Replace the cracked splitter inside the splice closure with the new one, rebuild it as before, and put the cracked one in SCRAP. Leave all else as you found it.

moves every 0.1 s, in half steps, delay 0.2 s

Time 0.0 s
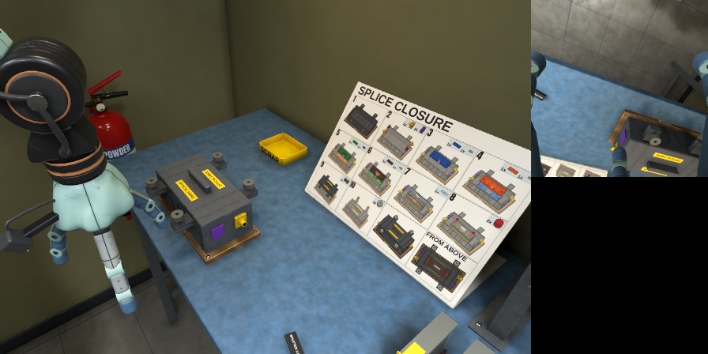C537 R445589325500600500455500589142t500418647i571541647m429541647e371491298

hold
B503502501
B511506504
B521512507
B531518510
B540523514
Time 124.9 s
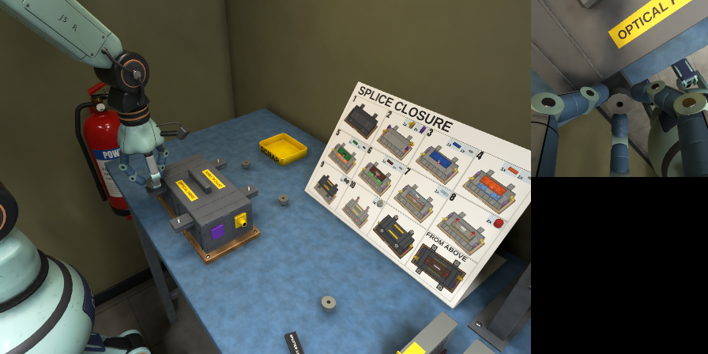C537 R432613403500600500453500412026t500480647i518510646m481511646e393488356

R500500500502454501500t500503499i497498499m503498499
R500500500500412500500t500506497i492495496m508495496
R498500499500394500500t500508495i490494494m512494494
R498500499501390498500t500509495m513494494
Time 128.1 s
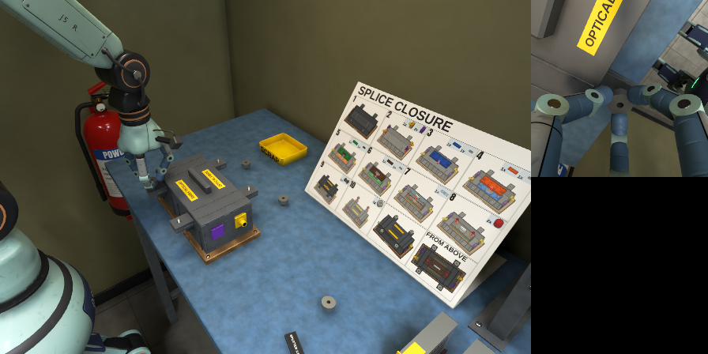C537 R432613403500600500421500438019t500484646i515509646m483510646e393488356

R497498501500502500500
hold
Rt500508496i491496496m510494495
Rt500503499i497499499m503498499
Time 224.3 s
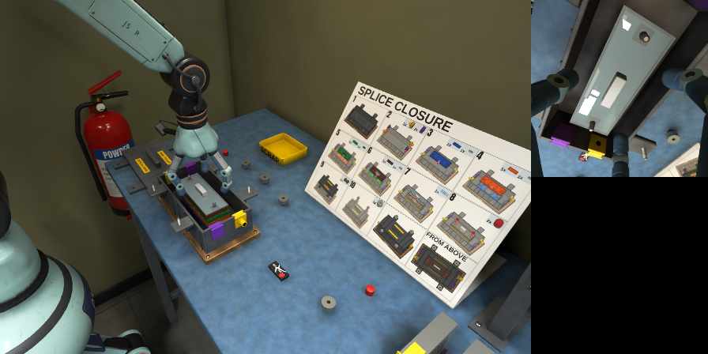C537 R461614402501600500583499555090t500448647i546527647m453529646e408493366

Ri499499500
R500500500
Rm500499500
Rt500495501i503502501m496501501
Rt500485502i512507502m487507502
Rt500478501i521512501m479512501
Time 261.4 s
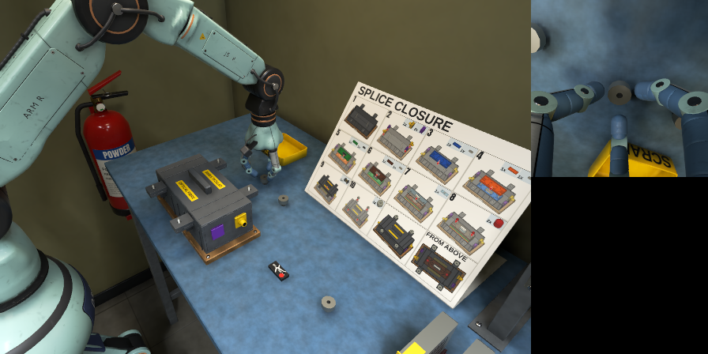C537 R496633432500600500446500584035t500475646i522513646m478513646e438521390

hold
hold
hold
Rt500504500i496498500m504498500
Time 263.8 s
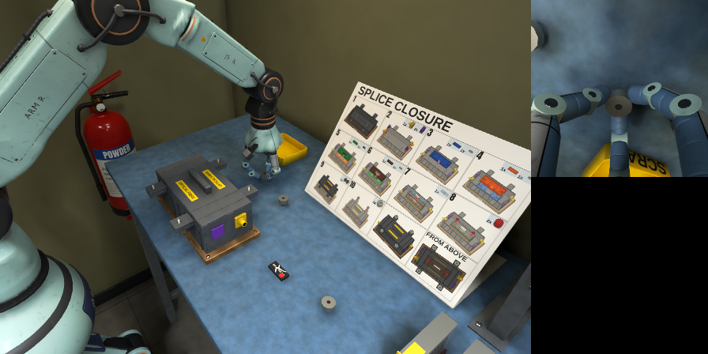C537 R496631432500600500439500579020t500482646i515509646m485509646e437520389

R450400475500442500500
R435416468500440500500
R414450460500440500500
R398482452499442502500
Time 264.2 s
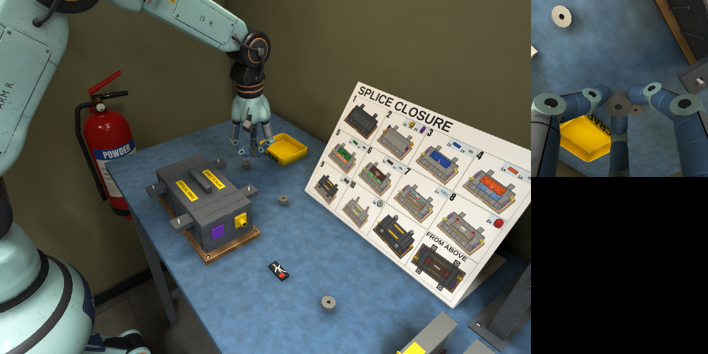C537 R487610428501600500413500549020t500482646i515509646m484509646e426506381

R393498448499442502500
R391500447499442502500
R390500446499444502500
R391500447499444502500
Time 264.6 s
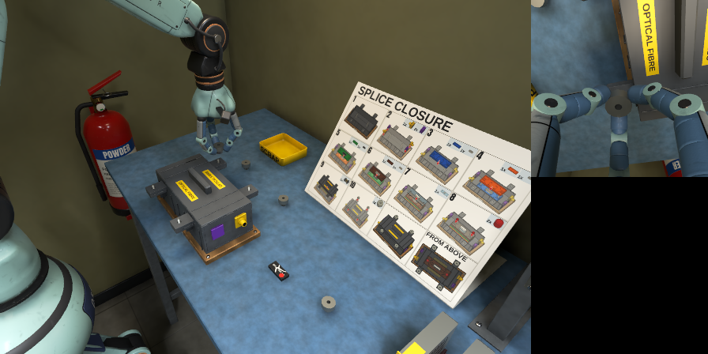C537 R469603420501600500401501512020t500482646i515509646m484509646e410495370

R396502451499446502500i493495497m508495496
R401506454499446502500
R431522468499454502500
R464538482499464502500i493494496
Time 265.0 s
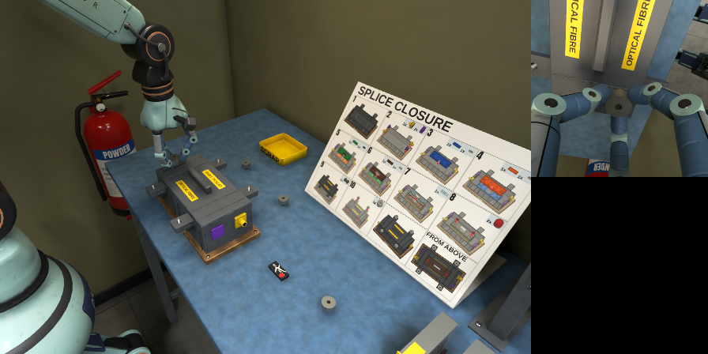C537 R442603407501600500407501463020t500482646i515509646m484509646e394488357

R485536493499476502500
R497522501502488501500
R500510500502494501500
hold
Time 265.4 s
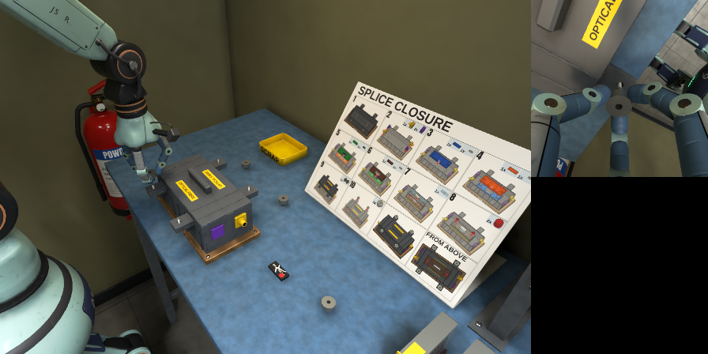C537 R432610403501600500421500439020t500482646i516508646m484509646e391488354

R500500500
hold
Ri489495495m510494495
R500502500t500509495i487493493m512493493
R500506500t500510495
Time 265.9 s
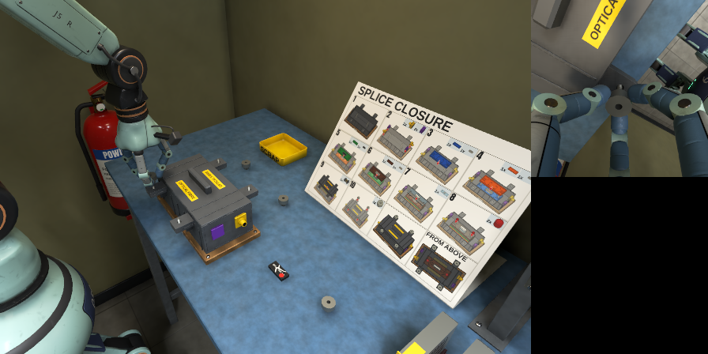C537 R432611403500600501423500437020t500482646i516508646m484509646e391488354

R500510500m512493493
R500510500
R500510500
R500510500
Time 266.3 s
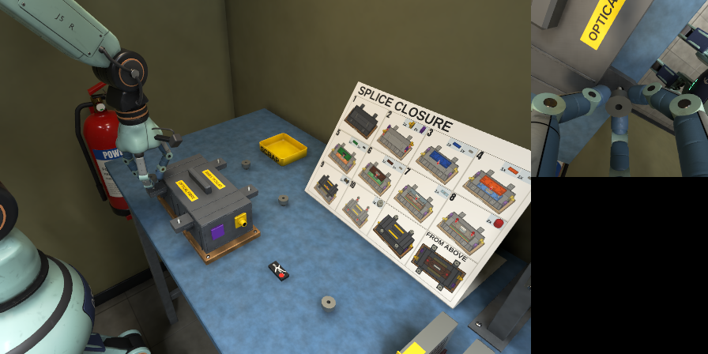C537 R432612403500600501423500437019t500482646i515509646m485509646e392488355

R500508500
R500506500
R500500500
hold
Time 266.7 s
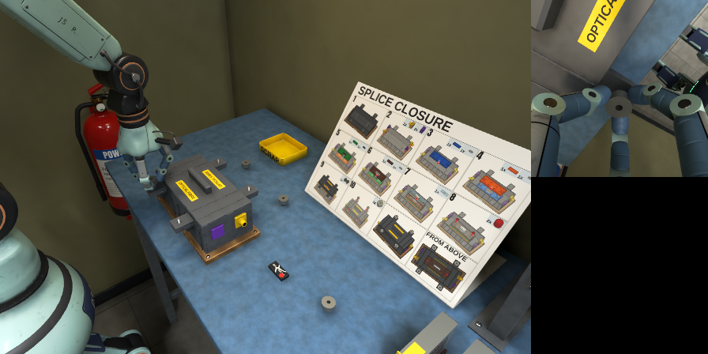C537 R432614403500600501423500437019t500482646i515509646m485509645e393488356

hold
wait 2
R501500503500546500500t500511495i486492492m514491492
R501502503499594502500t500512494i484491491m515490491
R501502503499610502500
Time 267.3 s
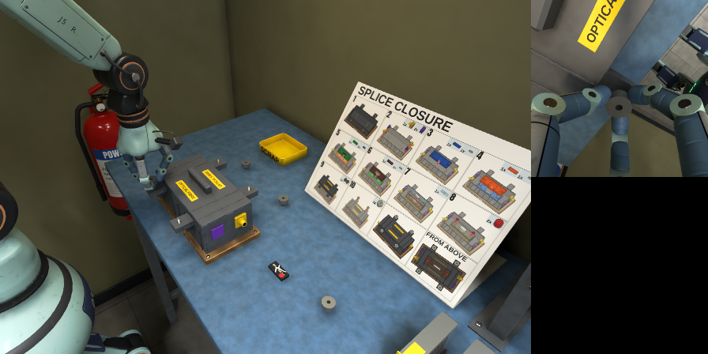C537 R432614403500600501420500440019t500482645i515509646m485510645e393488356

R502500501497610501500
R500500500498612499500t500512495i483491491
R499502502500610500500
R500502500500610500500
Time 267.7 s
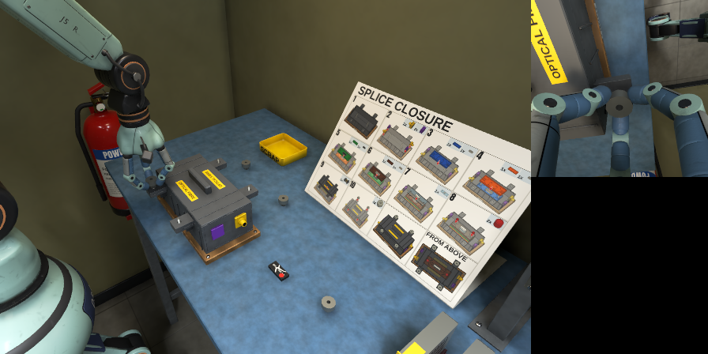C537 R432614403500600500402500518019t500483645i515509646m486510645e393488357

R502502501500612500500
R500502500500610500500
R500502500500612500500
R500502500499610502500
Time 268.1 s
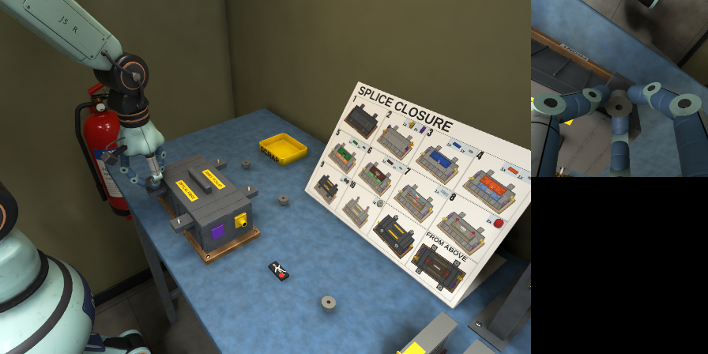C537 R432614403500600500448500585019t500482646i515508646m486509645e393488357

R500502500499610502500
R500502500500612500500
R500502500500610500500
R500502500500610500500
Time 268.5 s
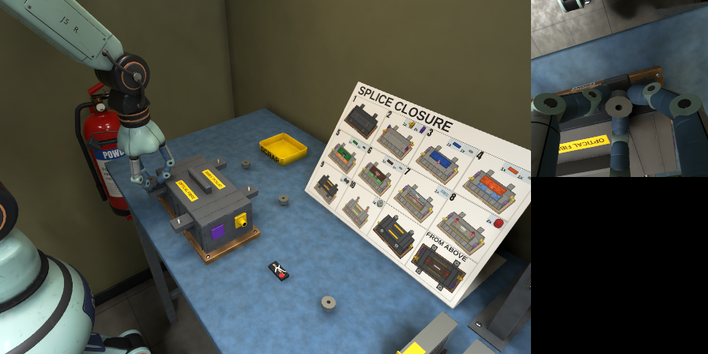C537 R432614403500600500519500598019t500482646i515509646m486509645e394488357

R500502500500612500500
R500502500500612500500
R499502502500612500500
R499502502498612499500
